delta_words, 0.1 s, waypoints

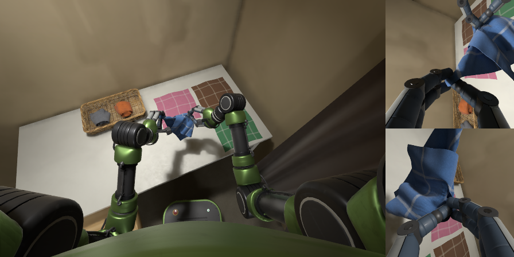R -8 682 429, -74 52 43, -13 -74 66, 0, tips 0 -5 143, 12 4 145, -12 7 146. L -136 606 381, 18 44 88, 9 88 -46, 0, tips 0 4 146, 12 -4 147, -12 -4 147. Base. Head -3 62. Camera 1801, 0 88 47, 100 0 0

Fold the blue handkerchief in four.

R right 1 up 7 tipaway 0t500503499i500498499m500497499 L up 6 near 1t500483492i500513493m500514493 B500500500
